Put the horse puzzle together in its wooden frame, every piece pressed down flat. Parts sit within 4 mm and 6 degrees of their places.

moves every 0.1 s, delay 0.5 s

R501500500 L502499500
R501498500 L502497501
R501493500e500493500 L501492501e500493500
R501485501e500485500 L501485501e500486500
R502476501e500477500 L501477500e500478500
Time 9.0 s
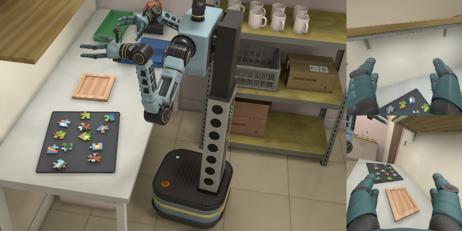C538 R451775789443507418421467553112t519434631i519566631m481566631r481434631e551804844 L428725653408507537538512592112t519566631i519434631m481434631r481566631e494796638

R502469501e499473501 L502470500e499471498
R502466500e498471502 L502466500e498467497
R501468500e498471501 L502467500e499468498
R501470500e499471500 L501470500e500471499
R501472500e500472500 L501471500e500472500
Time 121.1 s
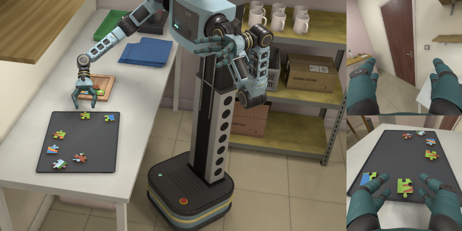C538 R405831694511559420401500486060t519462631i519538631m481538632r481462631e453767784 L536690583413507451452512587112t519566631i519434631m481434631r481566631e589760626

R500505502t500502500i500497500m500498500r500503500
R500511504499501499500t500506499i500490499m500491499r500510499
R501515504t500502500i500497500m500497500r500503500
R501515502t500508499i500489498m500489498r500511498
R501512501t500499500i500503500m500501500r500498500
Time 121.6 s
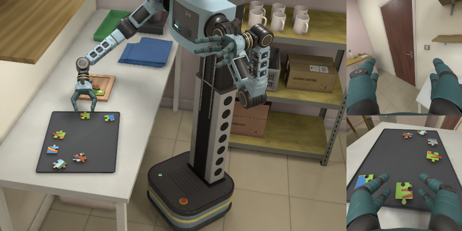C538 R405832691512559420401500485060t519462631i519538631m481538632r481462631e452768780 L536690583413507451452512587112t519566631i519434631m481434631r481566631e589760626

R501509501t500499500
hold
hold
hold
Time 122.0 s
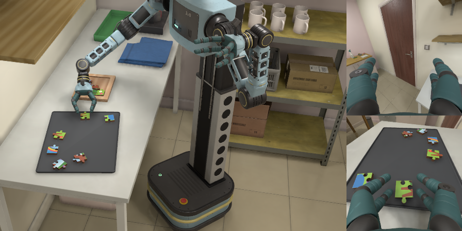C538 R405835692512559420401500486050t519466631i519532631m481534631r481468631e453769778 L536690583413507451452512587112t519566631i519434631m481434631r481566631e589760626

Rm500502500
hold
Rm500502500
Rt500505500i500495500m500495500r500505500
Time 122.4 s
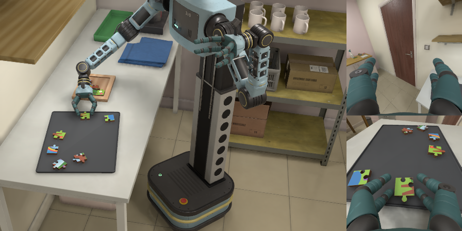C538 R405838692511558420401500486052t519466631i519534631m481533631r481467631e453769776 L536690583413507451452512587112t519566631i519434631m481434631r481566631e589760626

hold
Rt500505500
Rt500505500i500495500m500495500r500505500
Rt500504500i500495500m500495500r500505500
Rt500501500i500499500m500498500r500501500
Rt500502499i500495499m500494499r500506499
R501501500t500507498i500489497m500487497r500512497
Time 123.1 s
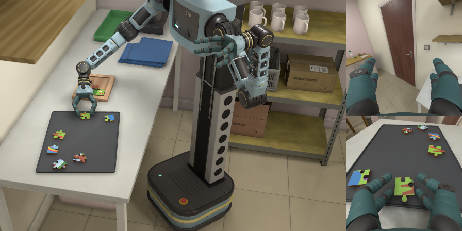C538 R405838692511559420401500486047t519469631i519532631m481532631r481468631e453769776 L536690583413507451452512587112t519566631i519434631m481434631r481566631e589760626

Rt500511497i500482495m500479494r500520494
Rt500510497
R501498501t500495502i500507502m500497500r500502500
R501493501i500512504m500496501r500502501
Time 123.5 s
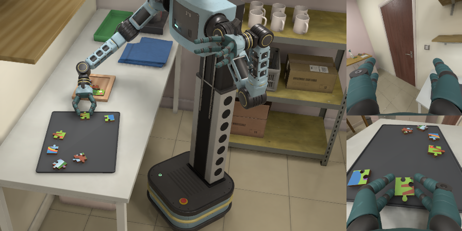C538 R405838692511559420401500486038t519473631i519527631m481530631r481471631e453769776 L536690583413507451452512587112t519566631i519434631m481434631r481566631e589760626

R501487503
R502480507500501500500m500494500
R504478515m500494499r500505499
R508478525500503500500m500493499r500506499
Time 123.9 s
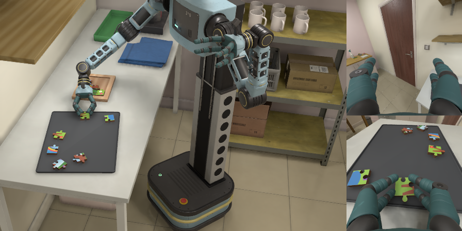C538 R405839692511559420401500486014t519483628i519513627m481528631r481473630e453769776 L536690583413507451452512587112t519566631i519434631m481434631r481566631e589760626

R511480538500504500500
R514483550499505500500m500493498r500507499e514484556
R516486558499506500500m500492498e518480559
R518490563499506500500r500508499
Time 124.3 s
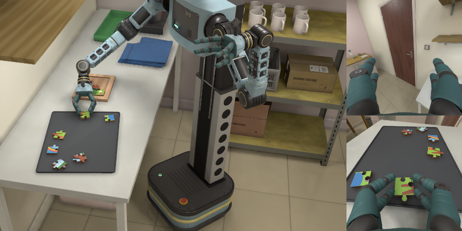C538 R405835692511559420401500486033t519475631i519524631m481528632r481471632e453769779 L536690583413507451452512587112t519566631i519434631m481434631r481566631e589760626

R518494564499506500500m500492498r500509498
R518498565500506500500m500491498
R518502564500506500500r500510498
R518506565500507500500r500511498
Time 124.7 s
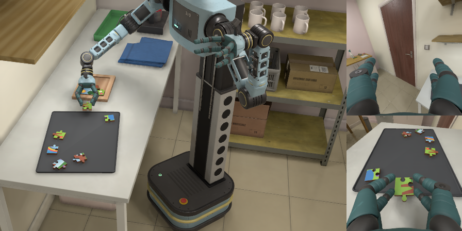C538 R408829703507559420400500491034t519475631i519525631m481528632r481471632e456766794 L536690583413507451452512587112t519566631i519434631m481434631r481566631e589760626

R517508561500506500500m500490498
R514510554500506500500r500512497
R511509542
R508509530499503500500m500489497r500513497
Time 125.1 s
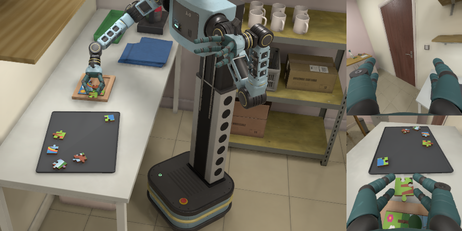C538 R412827723501559419400500498034t519475631i519525631m481527632r481471632e463758812 L536690583413507451452512587112t519566631i519434631m481434631r481566631e589760626

R505507518500502500500
R503505510m500488497r500513497
Rr500514497
Rm500487497
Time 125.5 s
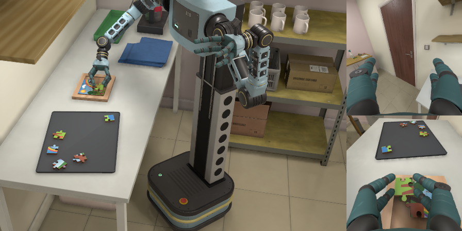C538 R417829743496559419400500505034t519475631i519525631m481527632r481472632e471752822 L536690583413507451452512587112t519566631i519434631m481434631r481566631e589760626

Rr500514496
Rm500486496r500515496
hold
R501502499502500499500m500485496r500515496
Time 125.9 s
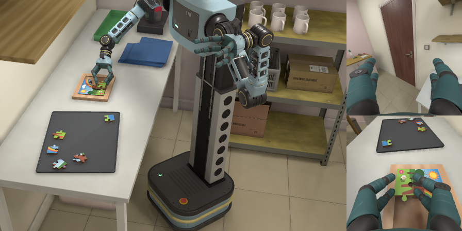C538 R419831750493559419400500508034t519475631i519525631m481528631r481472632e475752824 L536690583413507451452512587112t519566631i519434631m481434631r481566631e589760626

R501504498503501499500r500516496
R500505498503501499500
R500504499m500484496
Rr500517495
R501502501m500483496
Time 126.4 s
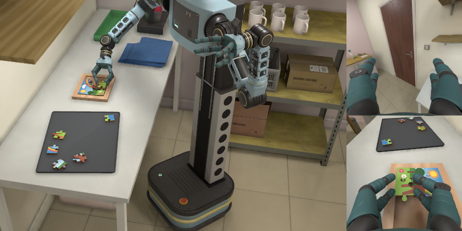C538 R419831751493559420400500508034t519475631i519525631m481528631r481473631e475752824 L536690583413507451452512587112t519566631i519434631m481434631r481566631e589760626

R501502501
R500502501m500482495r500518495
hold
R500501500m500481495
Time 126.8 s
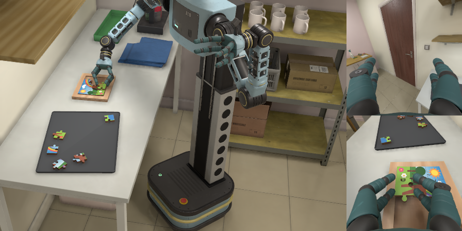C538 R419833750493562421400501509034t519475631i519525631m481528631r481473631e474752824 L536690583413507451452512587112t519566631i519434631m481434631r481566631e589760626

Rr500519495
hold
Rm500480495r500519494
Rr500520494
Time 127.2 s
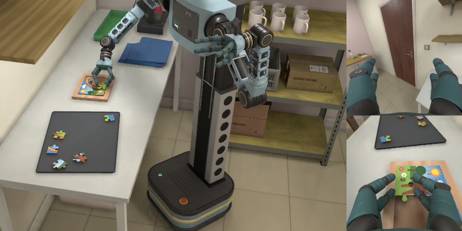C538 R419834750493562422400501509034t519475631i519525631m481528631r481473631e474752824 L536690583413507451452512587112t519566631i519434631m481434631r481566631e589760626

Rm500479494
Rt500493500i500507500m500485496r500514496
R501500500501500500500t500487500i500513500m500493497r500506497
Rm500495498r500504498
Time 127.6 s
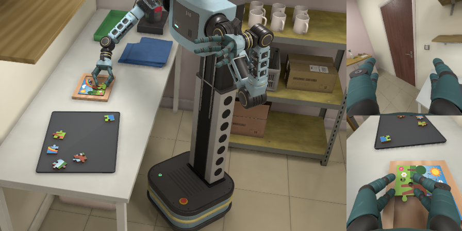C538 R419834750493562422400501509034t519475631i519525631m481528631r481473631e474753824 L536690583413507451452512587112t519566631i519434631m481434631r481566631e589760626

Rm500497498r500503498
Rm500499499r500501499
Rm500500499r500500499
Rm500502500r500498500
R500499500m500503500r500496500
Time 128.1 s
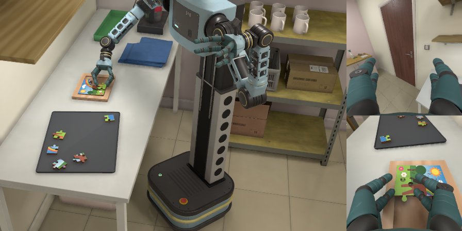C538 R419834750493562422400501509050t519466631i519532631m481528631r481472631e474753824 L536690583413507451452512587112t519566631i519434631m481434631r481566631e589760626

R500498500m500505500r500495500
Rm500507501r500493501
Rm500506501r500494501
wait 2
R501494500
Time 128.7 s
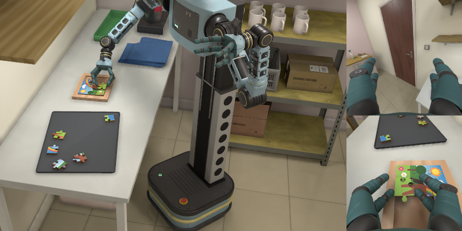C538 R419834750493562422400501509060t519462631i519538631m481530630r481470630e474752824 L536690583413507451452512587112t519566631i519434631m481434631r481566631e589760626

R499488500m500501500e495488505
R491487499501500502500
R482490499501500503500
R475495497501500504500
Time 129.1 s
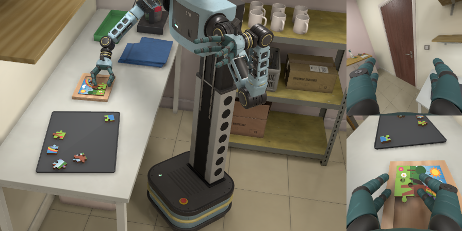C538 R419834750493562422400501509060t519462631i519538631m481537631r481463631e474752824 L536690583413507451452512587112t519566631i519434631m481434631r481566631e589760626

R473499497500500505500
R481503498
R490505499
R497506501
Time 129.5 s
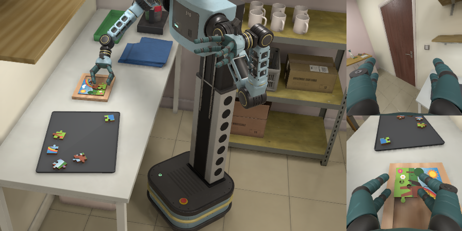C538 R417831750493563423400500509060t519462631i519538631m481537631r481462631e473749825 L536690583413507451452512587112t519566631i519434631m481434631r481566631e589760626

R500507501
R501508501
R501511500
R501510500
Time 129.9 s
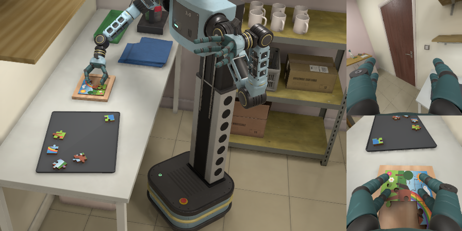C538 R410831749490562423401495509060t519462631i519538631m481538631r481462631e470752822 L535690583413507451452512587112t519566631i519434631m481434631r481566631e589760626

Rr500499501
Rr500498501
hold
hold
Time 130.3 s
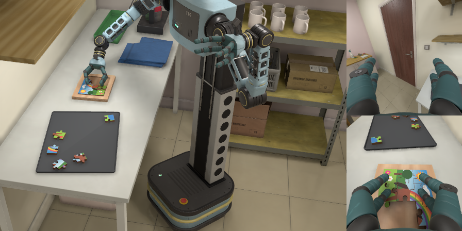C538 R409832749490562422401495509060t519462631i519538631m481538631r481463631e470754821 L536690583413507451452512587112t519566631i519434631m481434631r481566631e589760626

R501500501r500497501
R500496501
R499494498r500496501
R497493494
R496496491r500499500
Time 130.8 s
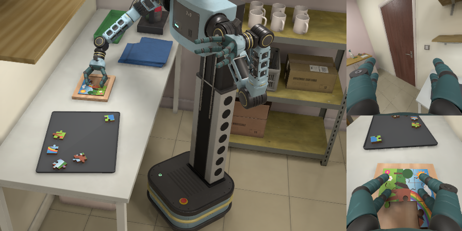C538 R409833748490562422401496509060t519462631i519538631m481538631r481463631e470755820 L536690583413507451452512587112t519566631i519434631m481434631r481566631e589760626

R496500489r500501499
R497506492
R498511495r500501500
R500510498
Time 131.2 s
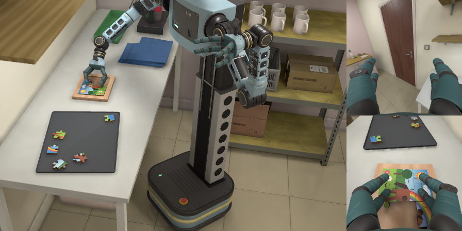C538 R409833748490563423401495509060t519462631i519538631m481538631r481461632e470754820 L535690583413507451452512587112t519566631i519434631m481434631r481566631e589760626

hold
Rr500501500
hold
hold
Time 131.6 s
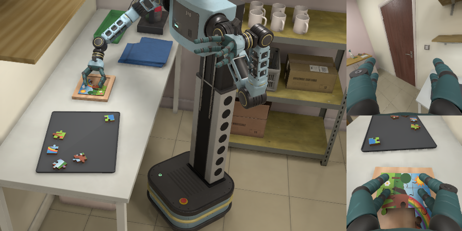C538 R408833745490562423401495509060t519462631i519538631m481538631r481461631e468755819 L536690583413507451452512587112t519566631i519434631m481434631r481566631e589760626

R499498501500500498500r500500501
R499491501500500496500
R498480501
R499472501500500498500
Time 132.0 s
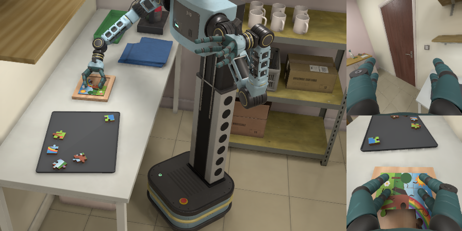C538 R408834745490562422400496509060t519462631i519538631m481538631r481462631e468757817 L536690583413507451452512587112t519566631i519434631m481434631r481566631e589760626

R501471500e494476513
R502475500
R502483500
R501491500
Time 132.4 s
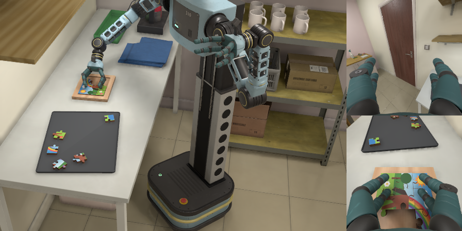C538 R407833745492563423400499509060t519462631i519538631m481538631r481462631e468756818 L536690583413507451452512587112t519566631i519434631m481434631r481566631e589760626

hold
hold
hold
hold
